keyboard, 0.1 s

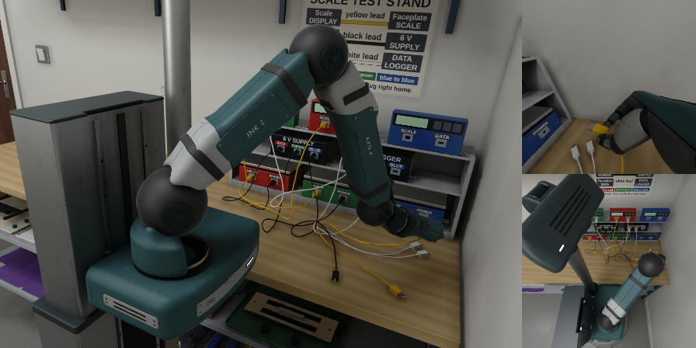R 435 474 837, 32 61 73, 91 2 -42, 4, tips 14 33 124, 16 60 126, 7 45 64. Base. Camera 584, 2 37 93, 100 -5 0

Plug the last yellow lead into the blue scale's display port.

> x4 B -14 0 0.1
